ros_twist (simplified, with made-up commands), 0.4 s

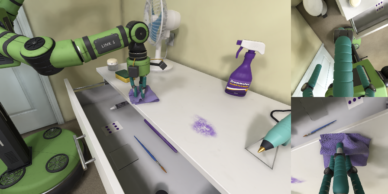R 506 -543 227, 4 -2 -100, -17 98 -3, 21. L 452 -30 561, 0 0 -100, 0 -100 0, 102. Camera 240 -963 515, 49 70 -52, 83 -56 3

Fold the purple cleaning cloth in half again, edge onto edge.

right_twist: {linear: {x: 0.000, y: 0.000, z: 0.000}, angular: {x: 0.00, y: 0.00, z: 0.00}}
right_gripper: {position: 0.011}
left_twist: {linear: {x: 0.000, y: 0.000, z: 0.000}, angular: {x: 0.00, y: 0.00, z: 0.00}}
left_gripper: {position: 0.102}
